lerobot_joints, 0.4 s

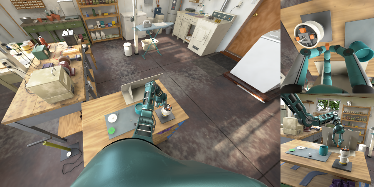R joints 26 34 73 -47 -103 -96, 480 -295 1018, 0 -11 -99, 51 85 -10, 6, tips 0 -13 152, 13 7 152, -6 3 151. Torso joints 824. Base. Camera 103 -20 1713, 60 -16 -78, -26 -97 0
{"j1.pos": 25.6, "j2.pos": 34.4, "j3.pos": 72.9, "j4.pos": -47.2, "j5.pos": -103.0, "j6.pos": -96.5, "grip.pos": 4, "thumb_x.pos": 0.0, "thumb_y.pos": -12.9, "thumb_z.pos": 152.0, "index_x.pos": 12.7, "index_y.pos": 7.3, "index_z.pos": 152.3, "middle_x.pos": -5.9, "middle_y.pos": 3.4, "middle_z.pos": 151.4, "t1.pos": 823.6, "forward.pos": 0.0, "left.pos": 0.0, "turn_left.pos": 0.0}

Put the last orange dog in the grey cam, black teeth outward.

{"j1.pos": 28.8, "j2.pos": 37.9, "j3.pos": 66.8, "j4.pos": -51.5, "j5.pos": -93.8, "j6.pos": -101.1, "grip.pos": 0, "thumb_x.pos": 0.0, "thumb_y.pos": -5.3, "thumb_z.pos": 148.5, "index_x.pos": 1.0, "index_y.pos": 0.1, "index_z.pos": 146.0, "middle_x.pos": 1.9, "middle_y.pos": -1.5, "middle_z.pos": 146.5, "t1.pos": 823.6, "forward.pos": -0.1, "left.pos": 0.0, "turn_left.pos": 0.0}
